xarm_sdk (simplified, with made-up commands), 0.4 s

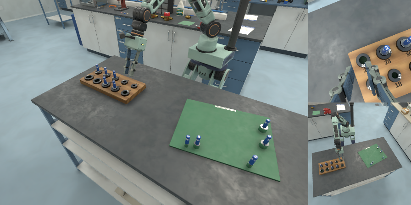R 669 -121 161, 42 1 -91, 3 -100 0, 27. Base. Camera 1169 498 617, -57 -50 -65, -66 75 -1
arm.set_servo_cartesian([669.4, -121.1, 161.0, 179.8, -25.1, 1.5])
arm.set_gripper_position(166)
base.move(0.0, 0.0, 0.0)

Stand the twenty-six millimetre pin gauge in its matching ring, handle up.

arm.set_servo_cartesian([683.2, -20.5, 154.5, 179.5, -26.0, -0.8])
